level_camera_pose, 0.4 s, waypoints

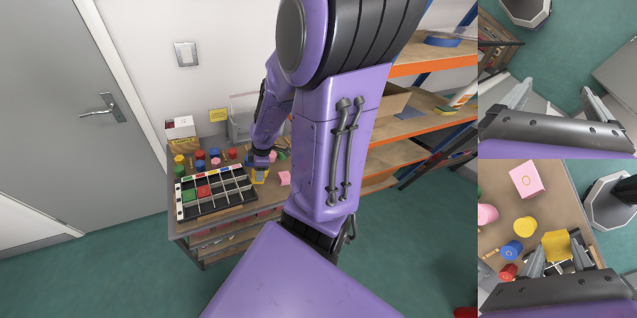R 78 496 395, 1 100 1, -1 1 -100, 49. L -548 280 -149, 0 100 0, -64 0 -77, 94. Base. Head -50 47. Camera 1379, 0 73 69, 100 0 0
R519624349501600501499501400049 L363570213500600500436500423094 B500500500 E500500

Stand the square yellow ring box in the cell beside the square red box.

R478626343500600500531500405044
